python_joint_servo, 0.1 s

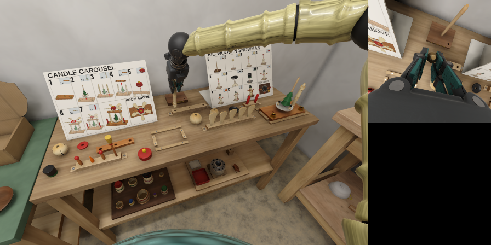R joints 121 20 63 98 97 57 54, 809 77 995, 39 16 -91, 38 -93 0, 18. Torso joints 537. Base. Head 3 43. Camera 133 3 1391, 73 3 -68, 5 -100 0
arm.servo_j([2.113, 0.356, 1.105, 1.715, 1.690, 0.989, 0.935])
arm.gripper.move(0.018)
torso.move(0.537)
base.move(0.000, 0.000, 0.000)
head.move(0.045, 0.747)

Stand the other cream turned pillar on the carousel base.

arm.servo_j([2.115, 0.363, 1.103, 1.719, 1.689, 0.989, 0.937])
arm.gripper.move(0.000)
